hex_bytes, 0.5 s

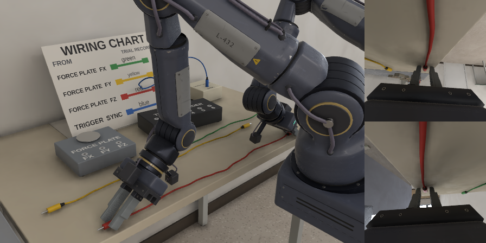R 330 473 1004, 58 64 51, -66 0 75, 22. L -146 473 587, -58 64 -51, 66 0 -75, 21. Base. Camera 488, 0 40 92, 100 1 0

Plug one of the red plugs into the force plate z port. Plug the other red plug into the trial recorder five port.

7CF8127C480D801805FFF7E07F07D7800800800FFF800800800
